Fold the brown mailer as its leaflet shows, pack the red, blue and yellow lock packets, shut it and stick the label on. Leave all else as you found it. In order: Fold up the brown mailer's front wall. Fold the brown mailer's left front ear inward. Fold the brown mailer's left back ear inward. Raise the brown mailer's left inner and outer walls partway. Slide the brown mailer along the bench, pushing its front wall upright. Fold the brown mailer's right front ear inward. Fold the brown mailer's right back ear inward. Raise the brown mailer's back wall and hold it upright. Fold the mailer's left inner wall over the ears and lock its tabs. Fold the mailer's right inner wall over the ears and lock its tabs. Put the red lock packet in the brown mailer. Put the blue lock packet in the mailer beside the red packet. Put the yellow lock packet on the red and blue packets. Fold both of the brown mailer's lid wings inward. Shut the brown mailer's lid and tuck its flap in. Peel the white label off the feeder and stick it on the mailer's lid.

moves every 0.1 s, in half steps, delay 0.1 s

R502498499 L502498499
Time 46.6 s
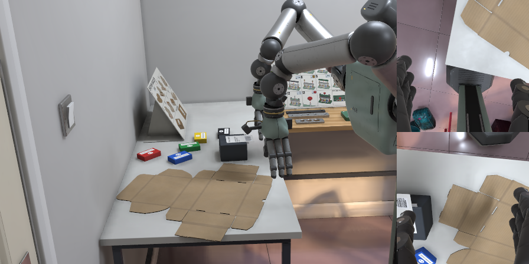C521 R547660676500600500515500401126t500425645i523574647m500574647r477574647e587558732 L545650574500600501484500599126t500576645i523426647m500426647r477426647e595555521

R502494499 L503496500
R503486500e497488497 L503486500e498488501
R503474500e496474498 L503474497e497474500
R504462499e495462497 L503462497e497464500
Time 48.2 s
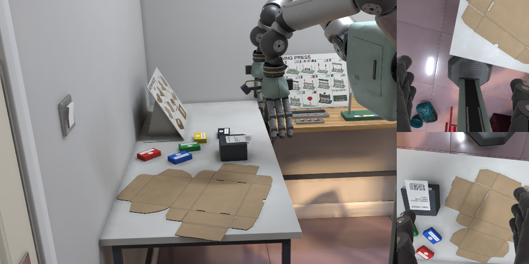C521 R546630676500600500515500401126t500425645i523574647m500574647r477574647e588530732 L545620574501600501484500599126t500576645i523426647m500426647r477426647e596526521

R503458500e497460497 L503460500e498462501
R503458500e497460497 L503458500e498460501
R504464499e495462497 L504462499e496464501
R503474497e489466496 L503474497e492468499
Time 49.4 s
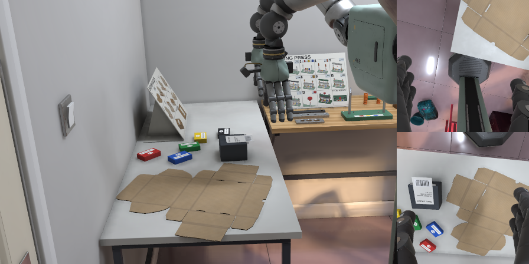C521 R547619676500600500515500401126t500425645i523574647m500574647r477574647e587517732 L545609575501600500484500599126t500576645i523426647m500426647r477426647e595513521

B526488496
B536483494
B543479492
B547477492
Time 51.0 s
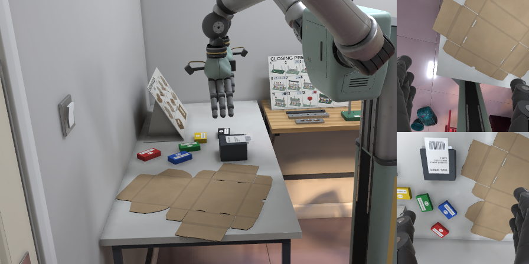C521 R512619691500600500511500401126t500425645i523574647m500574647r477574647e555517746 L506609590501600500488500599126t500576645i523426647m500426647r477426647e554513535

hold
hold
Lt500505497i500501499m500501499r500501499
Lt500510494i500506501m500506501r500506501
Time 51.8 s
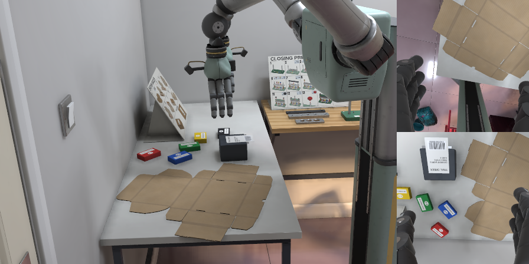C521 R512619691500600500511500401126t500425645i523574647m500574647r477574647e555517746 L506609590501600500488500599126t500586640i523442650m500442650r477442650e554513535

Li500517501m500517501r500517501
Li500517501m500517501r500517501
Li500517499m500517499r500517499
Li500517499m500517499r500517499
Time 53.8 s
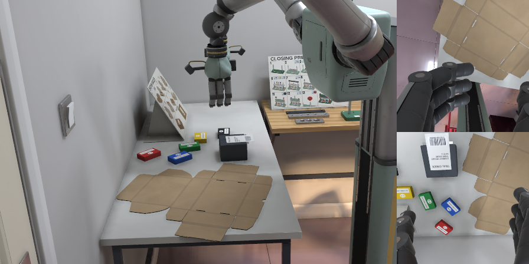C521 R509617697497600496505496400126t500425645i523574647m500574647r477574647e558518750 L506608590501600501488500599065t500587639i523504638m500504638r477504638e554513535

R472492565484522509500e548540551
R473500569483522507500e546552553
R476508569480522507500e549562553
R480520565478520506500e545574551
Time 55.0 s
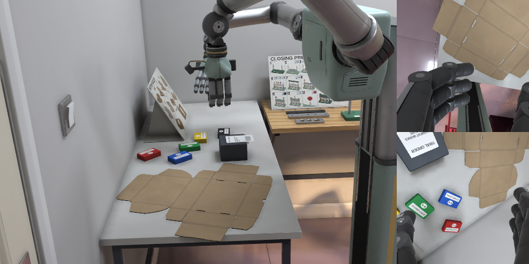C521 R495637720484587453478451416126t500425645i523574647m500574647r477574647e578564775 L506609590501600500488500599067t500589638i523504638m500504638r477504638e554513535

R496530474492496499500
R497518481494496500500
R499508487
hold
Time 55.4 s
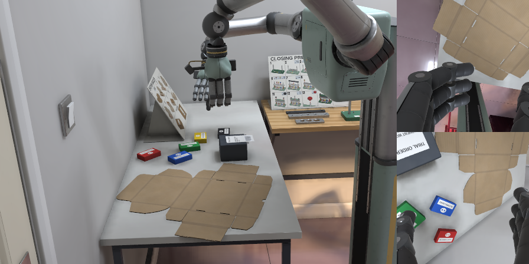C521 R493643715486584448480446418126t500425645i523574647m500574647r477574647e575575774 L506608590501600500488500599067t500589638i523504638m500504638r477504638e555513535

hold
hold
hold
R504496499
R506496498
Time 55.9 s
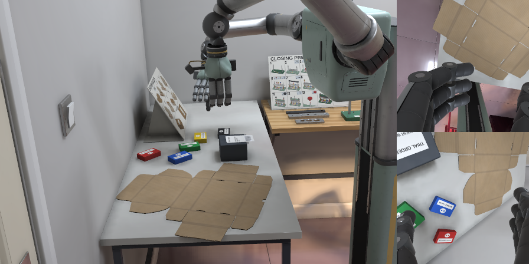C521 R493643715486584448480446418126t500425645i523574647m500574647r477574647e574576774 L506608590501600500488500599067t500589638i523504638m500504638r477504638e554513535

R506496498
hold
hold
R502502493 L506504498500498500500
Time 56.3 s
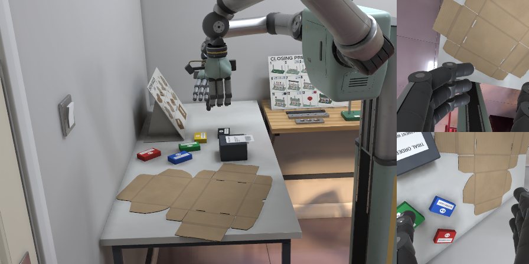C521 R493643715486584448480446418126t500425645i523574647m500574647r477574647e575575774 L506608590501600500488500599067t500589638i523504638m500504638r477504638e554513535

R489520470507494502500e466554485 L517532501501484502500
R475538442514488501500e427586465 L531562505504470505500
R462554414520482501500e396586445 L539588505504460507500
R454564399524478500500e381558431 L545602506504454507500
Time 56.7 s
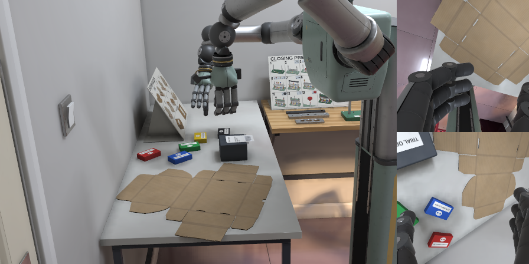C521 R490649707489587453485451414126t500425645i523574647m500574647r477574647e567585771 L511618592498600502473498596067t500589638i523504638m500504638r477504638e553517532

R454566396527478500500e379530423 L550606509504450507500
R454564399525478502500e384510416 L552604510504448507500
R458566401525478502500e386492406 L553604512505450509500
R458566401525478502500e389484392 L552604510507450508500
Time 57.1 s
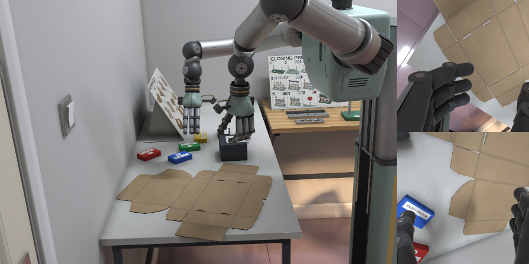C521 R479664685496595468500468405126t500425645i523574647m500574647r477574647e542593755 L521641594493600502440494579067t500589638i523504638m500504638r477504638e545529530

R457568399525478502500e393476375 L552606510507450508500
R457568402525478502500e407486361 L549604507504450507500
R455568401525478502500 L550606509504450507500
R460566402524478500500 L550604512505450509500e460622527
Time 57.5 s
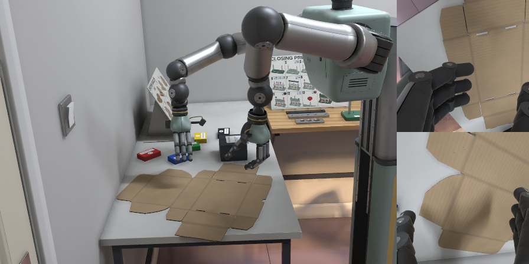C521 R469680664499599487517487402126t500425645i523574647m500574647r477574647e519589729 L532665596487599501415488551067t500589638i523504638m500504638r477504638e534545536

R470554420520482501500 L550604512505450509500e468630531
R480536443514488501500 L549600510504452507500e481630530
R492518473507494502500 L542580511502460506500e495616515
L530558511504470505500
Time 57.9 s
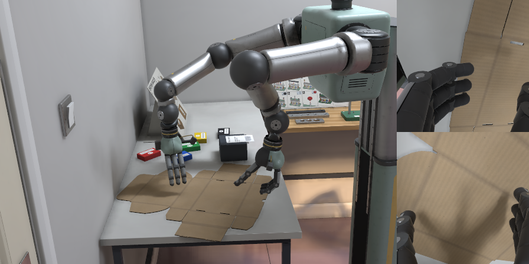C521 R462690648501600500529500404126t500425645i523574647m500574647r477574647e511592698 L542687598482598499403483517067t500589638i523504638m500504638r477504638e527571543

L515530505
L505508503498496501500
hold
L502498499500500500500
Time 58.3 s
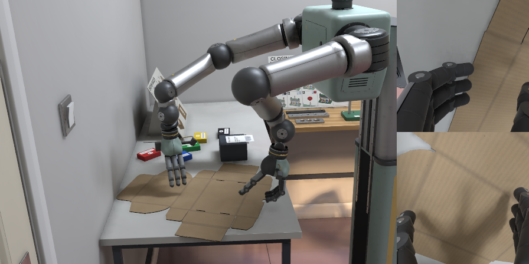C521 R462690648500600500529500404126t500425645i523574647m500574647r477574647e511592696 L545693599481598497402481507067t500589638i523504638m500504638r477504638e527583546

hold
hold
hold
R503498500
R503500500 L500498503
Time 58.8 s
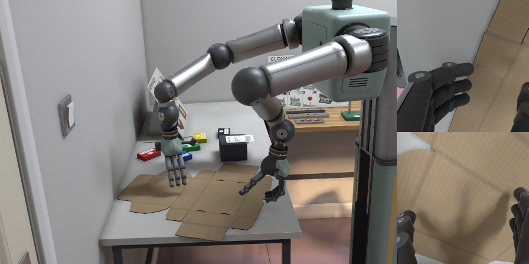C521 R462690648500600500529500404126t500425645i523574647m500574647r477574647e511592696 L545693599481598498402481507067t500589638i523504638m500504638r477504638e528583545

hold
L501498502
R501498502
hold
R503498500
R503508500 L503506500
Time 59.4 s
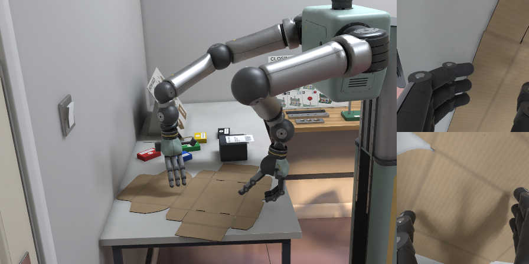C521 R462691648500600500529500404126t500425645i523574647m500574647r477574647e511592696 L544693599481598498402481507067t500589638i523504638m500504638r477504638e527583546

R503524500 L503520500
R506536500 L504530499
R506540500 L504534499e515542481
R504534502 L506530500e517544474
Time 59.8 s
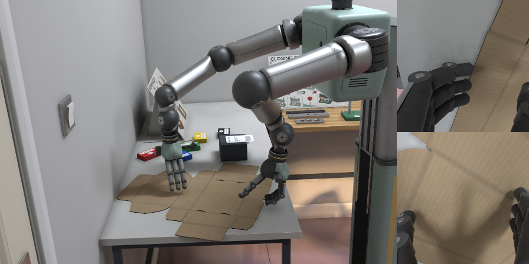C521 R462696648500600500529500404126t500425645i523574647m500574647r477574647e512595694 L545697599481598498402481507067t500589638i523504638m500504638r477504638e528586545

R504526502 L506522500e514530485
R504522502 L503512500
L500506500
L497502500
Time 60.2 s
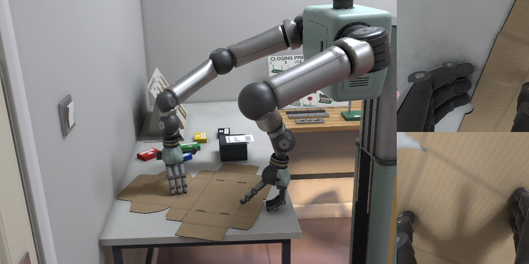C521 R462699648500600499529500404126t500424645i523574646m500574647r477574647e512597692 L546701599480598498402481507067t500589638i523504638m500504638r477504638e531593543

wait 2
Rt500502501
hold
L497500500
hold
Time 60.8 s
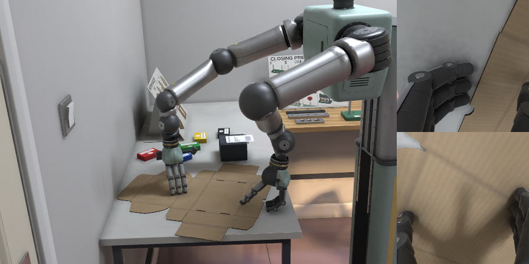C521 R462699648500600499529499404126t500423644i523574646m500574647r477574647e512597692 L545702599481598498402481507067t500589638i523504638m500504638r477504638e531593542

hold
Rt500503501
hold
Lr500499500
Rt500503502 L494500502
L487500503
L486500505
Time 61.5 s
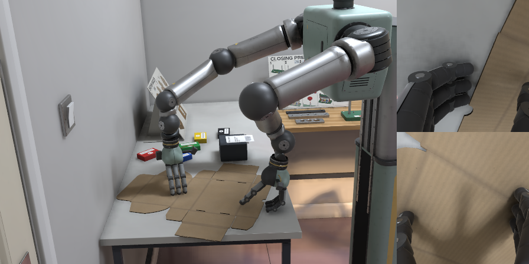C521 R462699648500600499529499404126t500423644i523574646m500574646r477574646e512597692 L545702599481598498402481507067t500589638i523504638m500504638r477504637e531593542

Rt500504502 L488500505
Ri500499501 L491500505r500500501
L493500504r500502501
L493492504503498500500r500504501
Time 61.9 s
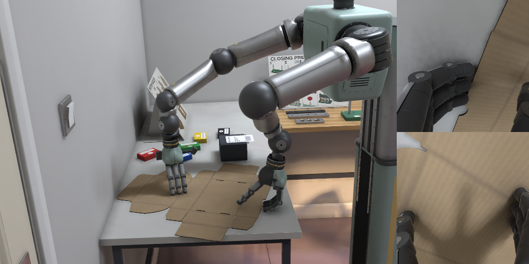C521 R462699648500600500529500404126t500424645i523574646m500574646r477574646e512597692 L543702600481598498402481508067t500589638i523504638m500504638r477502638e531592542

L493484504r500507500
L495476504504500499500r500509497
L495470504506502500500r500513492
L493466504506500500500r500512492
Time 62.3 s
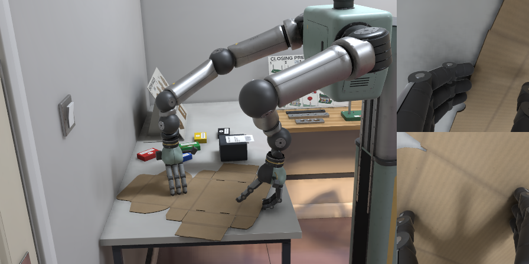C521 R462699648500600500529500404126t500424645i523574647m500574646r477574646e512597692 L542699600481598500402482507067t500589638i523504638m500504638r477500642e531590540

Ri500499500 L488460505506500500500
L483446507508500501500r500510493
Rt500504501 L475432508510500502500e505446469
L470426511510500502500r500509493e506440473
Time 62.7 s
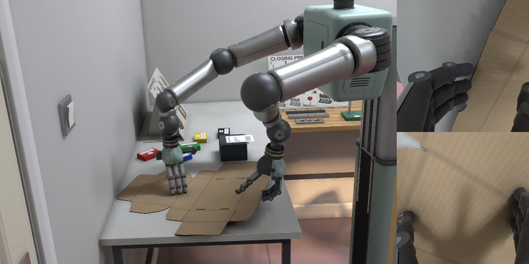C521 R462699648500600500529500404126t500424645i523574646m500574646r477574646e512597692 L542690600482598504402482508067t500589638i523504638m500504638r477502641e532584535

Rm500499501 L465428515508500501500r500510493e507442481
Ri500498501 L461432516506498500500r500511493
L456436517506498500500r500512492
Rt500505502 L449438518508498501500r500513491
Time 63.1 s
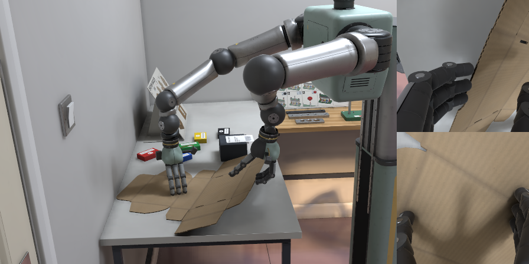C521 R462699648500600499529499404126t500424644i523575646m500574647r477574646e512597692 L536675602482598510402481508067t500589638i523504638m500504638r477502639e533571531

L446442518508500501500r500512491
L441448517513502499500r500510494
L442454519516504497500r500502500
Rt500505503i500498501 L444458518520516493500m500504498r500494505
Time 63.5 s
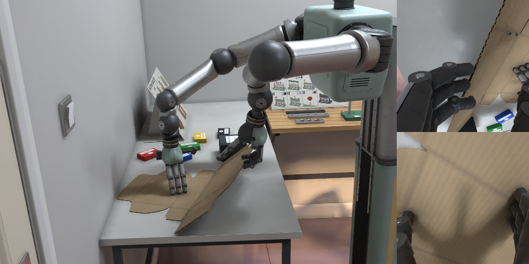C521 R462699648500600499529499404126t500424644i523574646m500574647r477574646e512597692 L526662605483597517402481508069t500589638i523504638m500502638r477513631e536563525

Rr500499501 L444466518521528487500m500506497r500491506e523492469
L442470519519536486500m500508498r500493505e511492485
Ri500498501m500499500 L439474519517540485500m500507499e494492511
Rt500506502 L435476523509536489500m500505501r500498501
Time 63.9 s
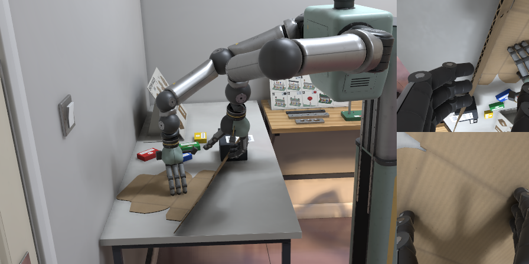C521 R462699648500600500529500404126t500424645i523574647m500574647r477574647e512597692 L515654609495594533404487524065t500589638i523504638m500506635r477506636e541561519

L429480525500528494500m500500503
Rm500499500 L427482526496520498500m500494505
L432484525493514501500m500490504
Rr500499500 L445488519494506502500m500492501
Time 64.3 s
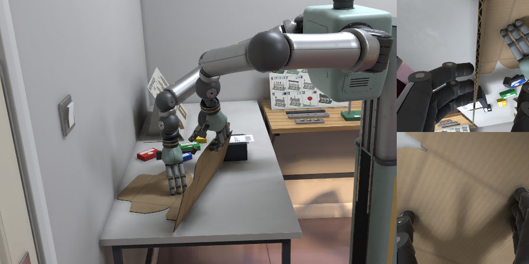C521 R462699648500600499529499404126t500424645i523575646m500574646r477574647e512597692 L501649613508593535411491544064t500589638i523504638m500507638r477504637e535557529

L464494513494500502500i500501499m500496499
L501502502497496503500i500503498m500502498
Ri500497501 L537508494498492501500i500504497
L559514485501490502500i500505497m500503499
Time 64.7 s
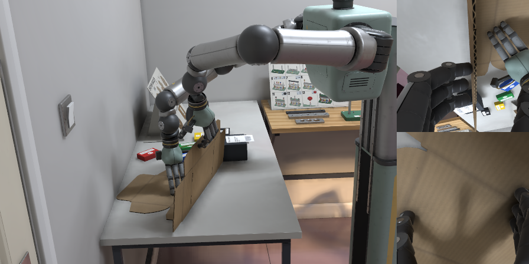C521 R462699649500600500529499404126t500424645i523575646m500574646r477574646e512597692 L494648616507595531412492546070t500589638i523503638m500500639r477504637e531556536

Rm500498501 L566518484501492502500m500502499
L569524482e521510466
L565530480i500501500
Ri500497502 L561534481i500499501
